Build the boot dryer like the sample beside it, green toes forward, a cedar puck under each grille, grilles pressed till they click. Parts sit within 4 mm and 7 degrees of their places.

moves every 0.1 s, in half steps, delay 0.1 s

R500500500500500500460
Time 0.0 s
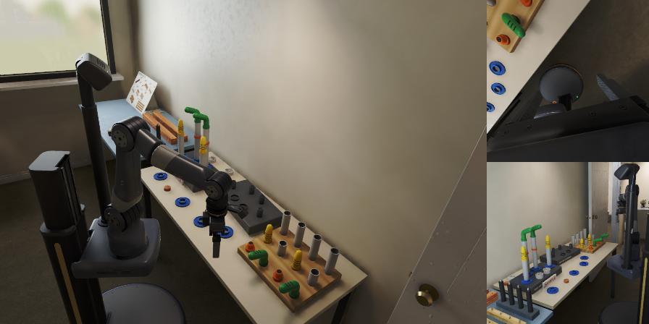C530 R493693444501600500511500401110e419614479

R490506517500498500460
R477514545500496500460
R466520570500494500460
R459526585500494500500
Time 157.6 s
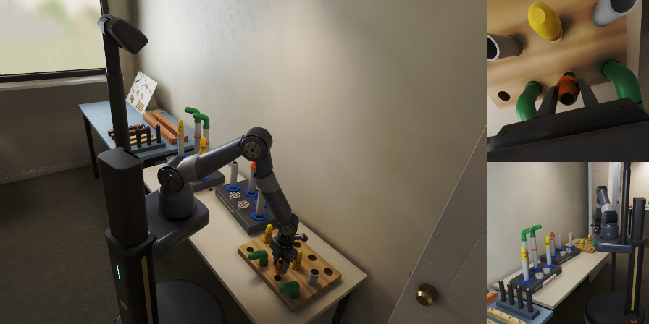C530 R559750475500600500560500420042e521619487

R506436578
R507448589500502500500
R509456596502502501500
R510462597502502501500
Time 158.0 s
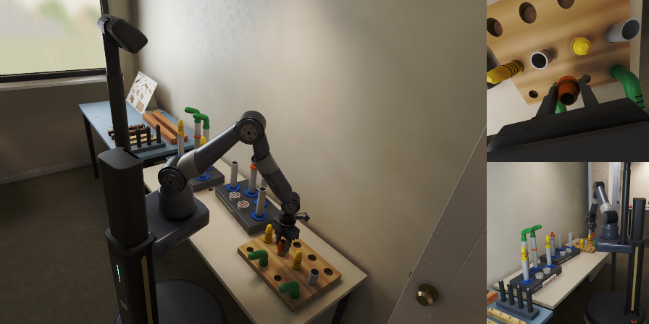C530 R561737493500600499559499419042e516609498

R510464597500502500500
R509464596500504500500
R506464596
R502466598501502498500
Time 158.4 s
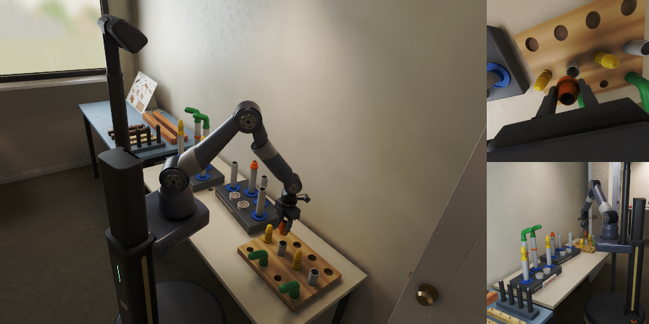C530 R564729514500600499557499418042e512604511

R496466598
R491464598500502500500
R488464596502502501500
R481464595502502501500
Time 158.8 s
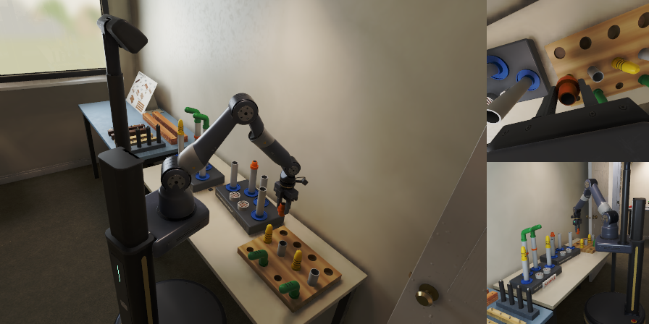C530 R563721536500600499556499417042e508601522

R476464594501502498500
R470466591501502498500
R468466591502502501500
R465466592502502501500
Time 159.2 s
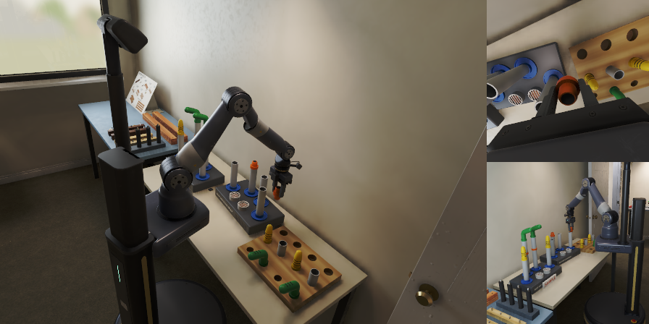C530 R558714557500600500555499416042e501598531

R465466592500502500500
R463466590500504500500
R464470586
R467476580
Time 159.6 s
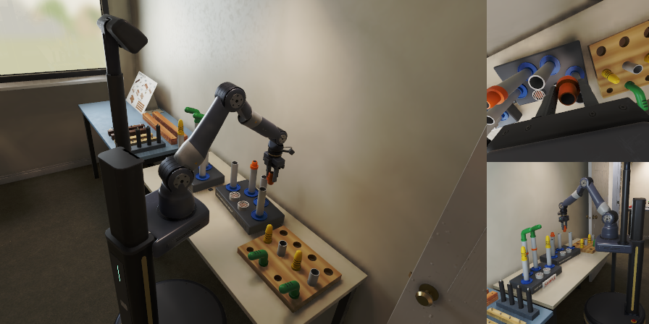C530 R551707575500600499553499415042e495597539

R472488568
R478502550500502500500
R488506529
R495504512
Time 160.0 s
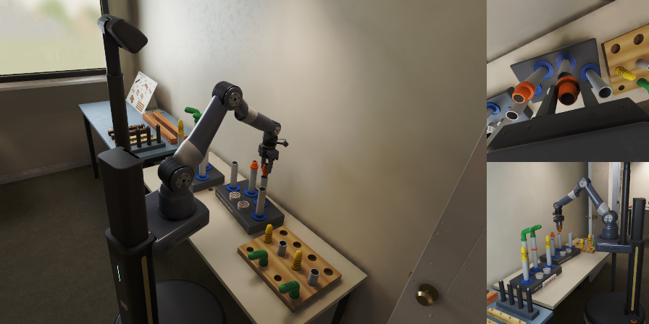C530 R545705591500600499552499414042e492598546

hold
hold
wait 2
R500498494
hold
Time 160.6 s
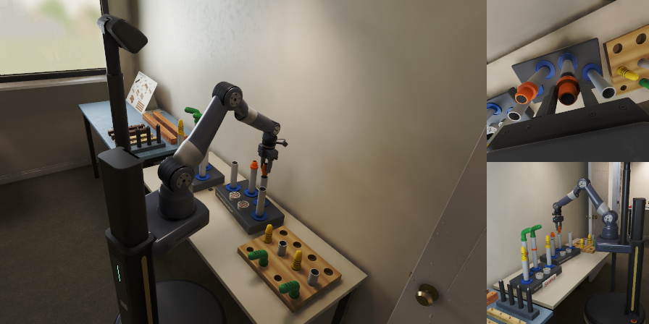C530 R545705592500600499552500414042e492599547

hold
hold
R499508502
R497518503
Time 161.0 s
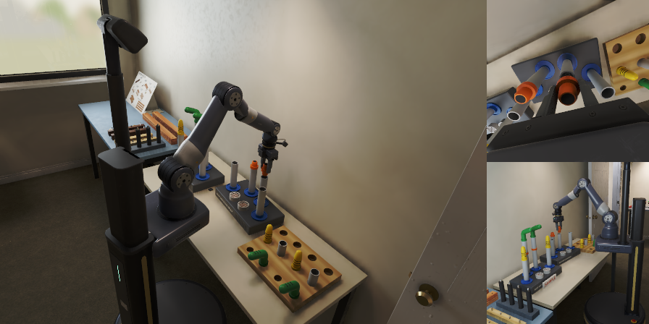C530 R545705592500600500552500414042e492599547

R497524503
R498522499
R500522497
R500522497
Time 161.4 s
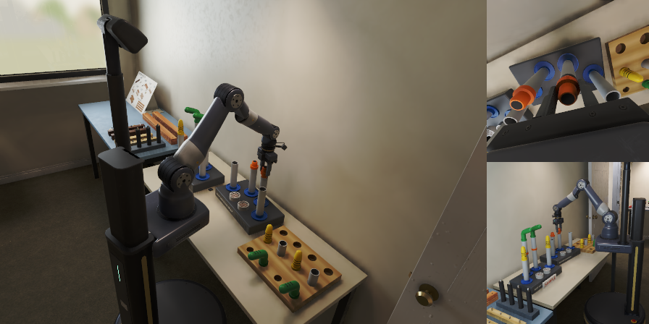C530 R545711592500600499552500414042e494601549

R498520499
R498516499
R498508499
hold
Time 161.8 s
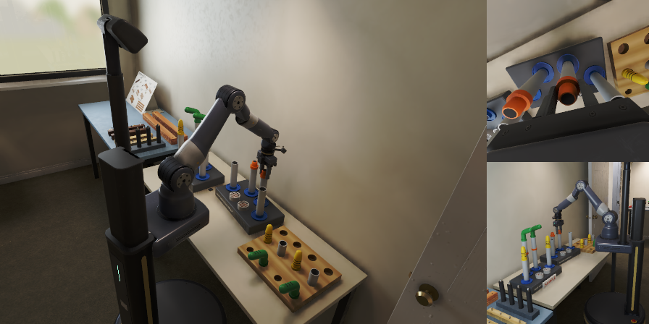C530 R545715592500600500552500414042e495603550

hold
R500500497500500500520
hold
hold
hold
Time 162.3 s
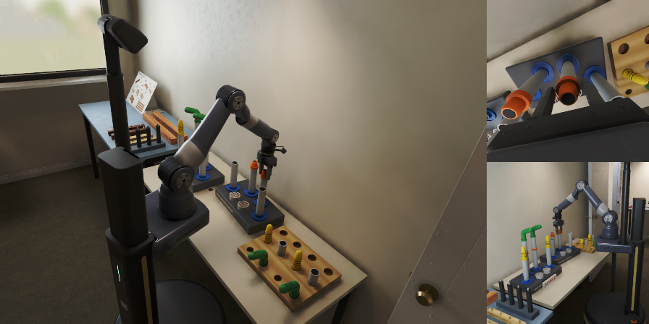C530 R545715592500600500552500414058e495603550

hold
hold
R500482500
R500454500
R501434493
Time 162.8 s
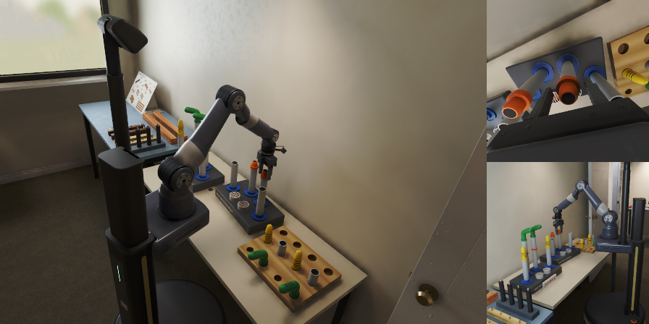C530 R545714592500600499552500414062e495602550

R503430484
R515446462500498500500
R527468433
R537490410502498501500
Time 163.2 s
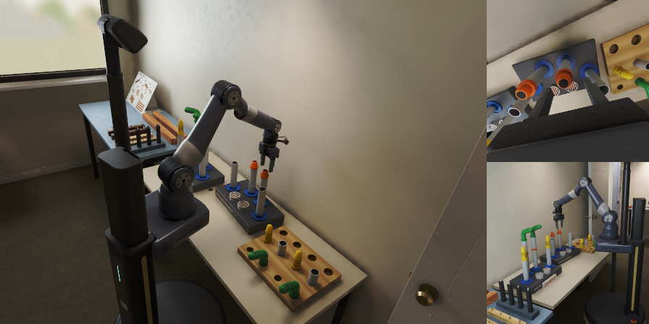C530 R546700589500600500552500415062e491596544

R539508404
R538522405500498500500
R537526407
R538528405498498499500
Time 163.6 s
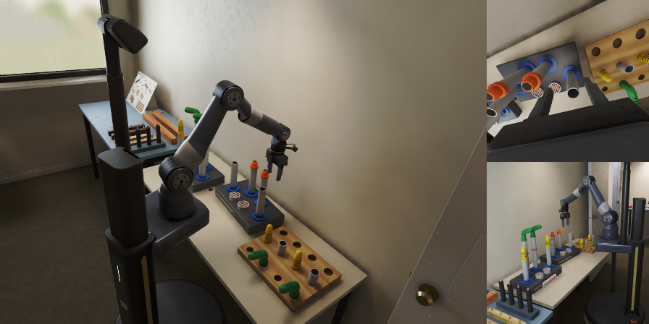C530 R554701569500600501554501416062e494594535

R538530408
R538530408500498500500
R537528410500498500500
R538528408500498500500
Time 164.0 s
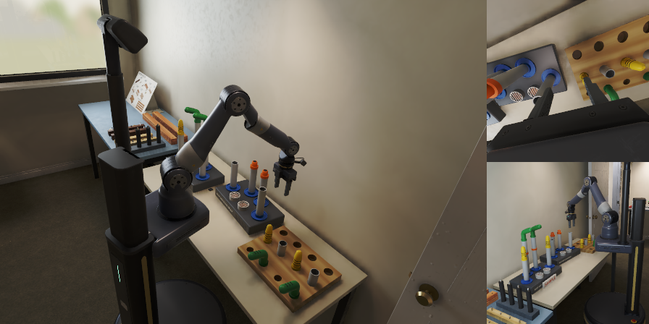C530 R563708548500600500555500416062e501597527

R538528408498498499500
R537528407498498499500
R537528410
R537528410500498500500
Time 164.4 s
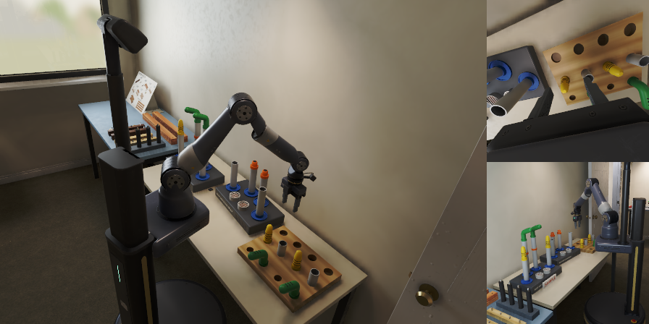C530 R570714530500600500556500417062e508601518

R537530407500496500500
R537528410
R538528408498498499500
R537528410
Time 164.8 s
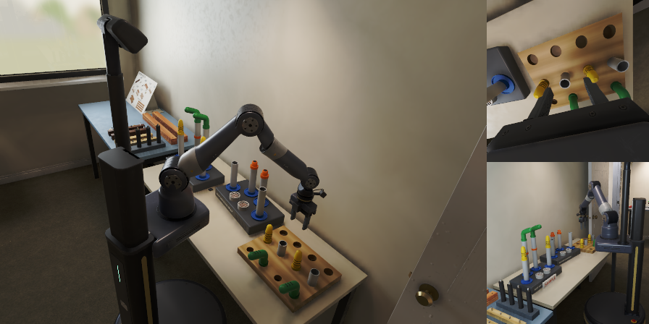C530 R579721507500600501558501418062e516608508

R537530410500498500500
R535534411
R535540411498498499500
R532546421
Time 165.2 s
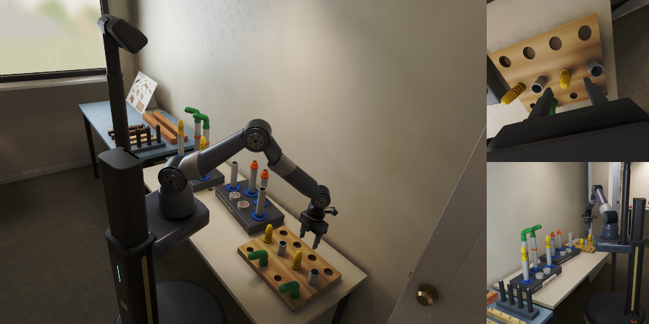C530 R587728487499600501559501419062e522618497

R527552436498498499500
R520554453
R510548474
R504534490
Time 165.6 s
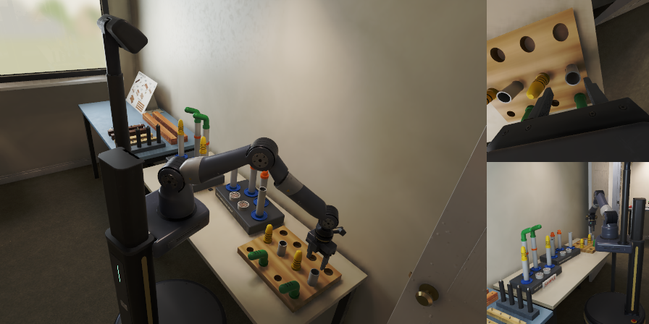C530 R594740472499600500560500420062e528631489

R500514497
hold
hold
hold
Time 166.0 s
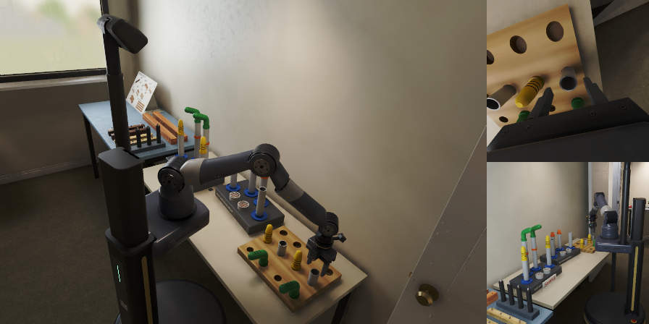C530 R594744470500600500560500420062e530634488

hold
R497498503
hold
R497498503
hold
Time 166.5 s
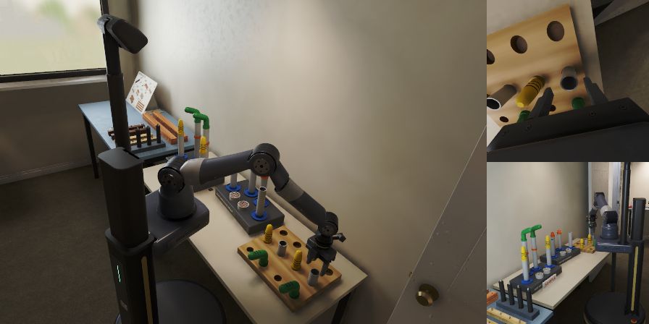C530 R594744471500600500560500420062e530634488

hold
R500532497
R500566494
R498570496
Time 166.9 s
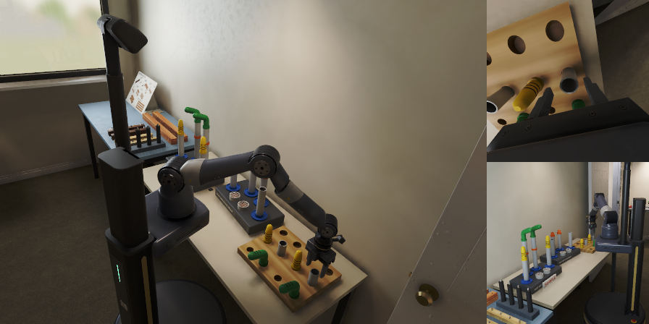C530 R594749471500600500560500420062e530636488

R498548499
R499526502
hold
hold
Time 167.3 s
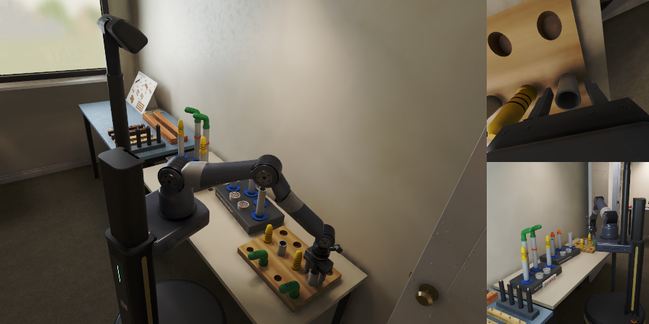C530 R594759470500600500560500420062e533644487

hold
R497498500501500498465
hold
hold
hold
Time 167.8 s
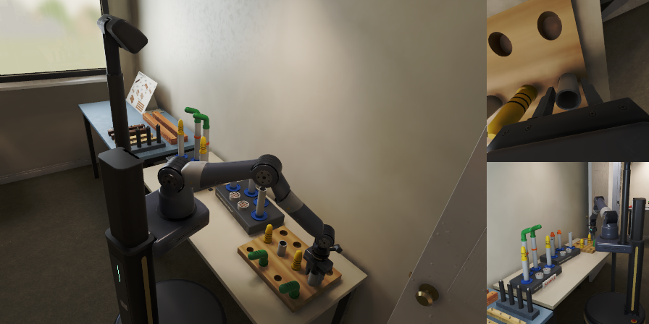C530 R594759470500600500560500420047e533644487

hold
hold
R500492500
R500466500
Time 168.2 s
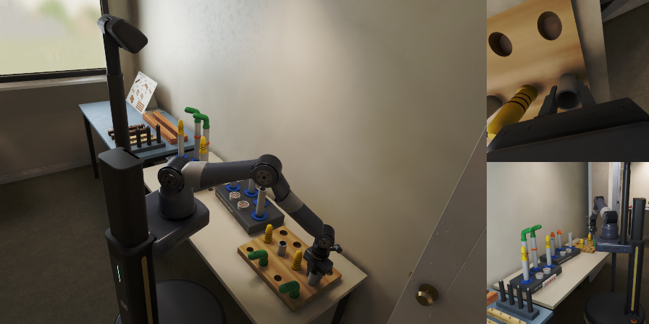C530 R594759470500600500560500420037e533644487

R499436502
R497420503
R495416506
R488412519
